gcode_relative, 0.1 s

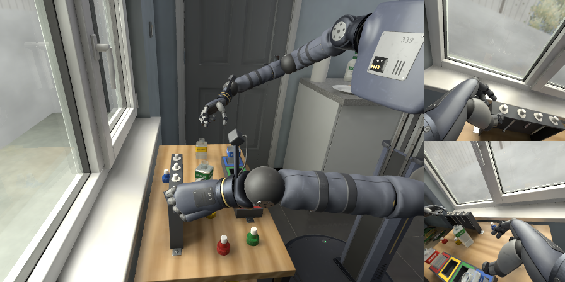R 505 -363 178, 5 82 -57, 100 -6 0, 63, tips 15 8 124, 24 85 126, 7 86 125, -10 41 66, -21 39 59. L 717 78 191, 17 -80 -57, -98 -20 0, 18, tips 15 -24 125, 15 -70 126, 6 -44 74, -10 -40 66, -22 -39 60. Camera 776 546 556, -25 -86 -44, -97 26 3

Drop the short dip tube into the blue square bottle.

T1 G91 G1 X0.0 Y0.0 Z0.0 A0.0 B0.0 C0.0 S62.8
T2 G91 G1 X2.3 Y-7.5 Z-3.3 A0.0 B0.0 C0.0 S11.0
T2 M100 (thumb) 0.1 -3.3 0.0
T2 M100 (index) 0.1 2.9 0.0
